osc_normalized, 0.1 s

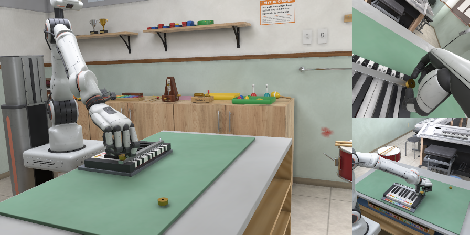R 549 -258 64, 6 -1 -100, 97 -23 6, 16, tips 24 41 155, 24 93 156, 9 62 105, -14 57 94, -31 56 84. Base. Camera 1200 -1173 387, -43 89 -17, 90 43 -4

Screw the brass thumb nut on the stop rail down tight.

[0.002, 0.003, 0.001, 0.000, 0.007, 0.111, 0.77, 0.000, 0.000, 0.000, 0.000, 0.000, 0.000, 0.000, 0.000, 0.000, 0.000, 0.000, 0.000, 0.000, 0.000, 0.000, 0.000, 0.000, 0.000]
